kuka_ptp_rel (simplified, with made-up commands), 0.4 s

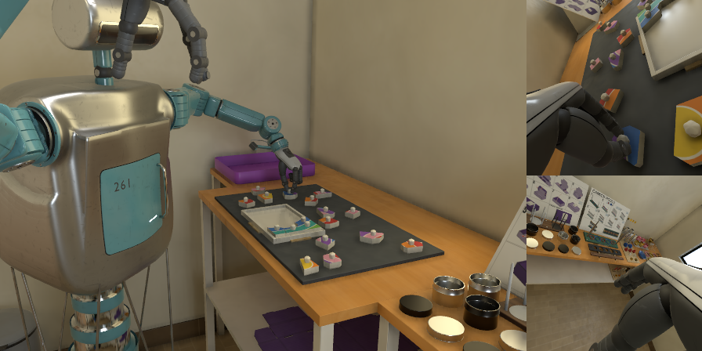R joints 123 52 -55 93 83 -115 36, 467 -322 474, 0 0 -100, 100 0 0, 96, tips 15 -12 123, 21 106 124, 4 106 125. L joints 97 116 -110 89 128 -47 -67, 276 626 43, 0 1 -100, -95 31 0, 2, tips 15 -34 124, 16 -58 126, 6 -44 72. Torso joints 268. Base. Camera 810 -779 496, -40 88 -26, 91 41 0

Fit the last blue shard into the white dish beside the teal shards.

L: PTP_REL {A1 -0.41, A2 0.28, A3 1.04, A4 0.33, A5 -0.32, A6 -0.52, A7 0.56}
L: GRIP(0.0)
L: SET_thumb({thumb_x 0.0, thumb_y -1.0, thumb_z -0.3})
L: SET_index({index_x -0.4, index_y 1.0, index_z -0.8})
L: SET_middle({middle_x 0.0, middle_y -0.1, middle_z -2.5})
